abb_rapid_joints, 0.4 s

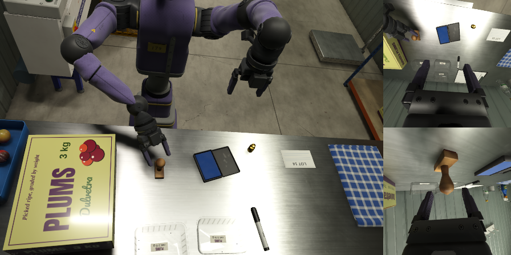R joints 103 26 -123 99 -140 30 -104, 464 -2 82, 59 42 -69, -57 82 1, 58. L joints 143 17 -139 40 141 -109 11, 411 196 368, 0 0 -100, 0 100 0, 68. Torso joints 410. Camera 876 -58 876, -55 17 -82, 5 98 18
T_ROB_R: MoveAbsJ [103.0,26.0,-123.4,98.8,-139.8,29.9,-104.3], vmax, fine, tool0;
T_ROB_R: g_MoveTo 58.0;
T_ROB_L: MoveAbsJ [142.8,17.1,-139.1,39.7,140.8,-109.4,10.6], vmax, fine, tool0;
T_ROB_L: g_MoveTo 68.0;
Set_torso [410.0];

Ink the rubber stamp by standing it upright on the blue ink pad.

T_ROB_R: MoveAbsJ [97.5,21.6,-122.8,89.9,-141.5,27.1,-104.8], vmax, fine, tool0;
T_ROB_L: MoveAbsJ [142.9,17.1,-139.1,39.8,140.8,-109.4,10.6], vmax, fine, tool0;
